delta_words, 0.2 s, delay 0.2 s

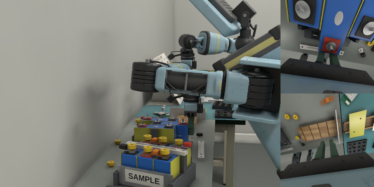R 224 311 1882, 0 100 0, 20 0 98, 16. L 193 433 1481, 0 100 0, 20 0 98, 16. Base. Camera 511, 0 18 98, 100 2 0

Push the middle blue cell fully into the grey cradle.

R left 1 L left 41 away 8 tipaway 0
